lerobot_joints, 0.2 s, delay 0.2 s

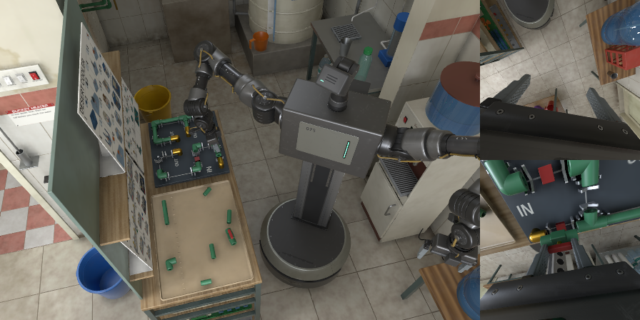R joints 80 124 -114 135 -67 -8 -27, 55 -508 112, -11 17 -98, -83 -56 -1, 43. L joints -20 133 23 115 -68 34 138, 419 446 399, 0 0 -100, 0 100 0, 110. Torso joints 818. Camera 1038 70 1549, -53 -25 -81, -38 92 -3
{"right_j1.pos": 80.0, "right_j2.pos": 123.7, "right_j3.pos": -114.4, "right_j4.pos": 134.8, "right_j5.pos": -67.1, "right_j6.pos": -7.6, "right_j7.pos": -27.5, "right_grip.pos": 39, "left_j1.pos": -19.9, "left_j2.pos": 133.0, "left_j3.pos": 23.3, "left_j4.pos": 115.0, "left_j5.pos": -68.1, "left_j6.pos": 34.4, "left_j7.pos": 138.3, "left_grip.pos": 100, "t1.pos": 818.3}

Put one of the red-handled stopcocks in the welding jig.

{"right_j1.pos": 79.6, "right_j2.pos": 124.3, "right_j3.pos": -114.6, "right_j4.pos": 134.6, "right_j5.pos": -67.0, "right_j6.pos": -7.6, "right_j7.pos": -29.4, "right_grip.pos": 29, "left_j1.pos": -19.9, "left_j2.pos": 132.9, "left_j3.pos": 23.3, "left_j4.pos": 115.0, "left_j5.pos": -68.1, "left_j6.pos": 34.3, "left_j7.pos": 138.3, "left_grip.pos": 100, "t1.pos": 818.3}
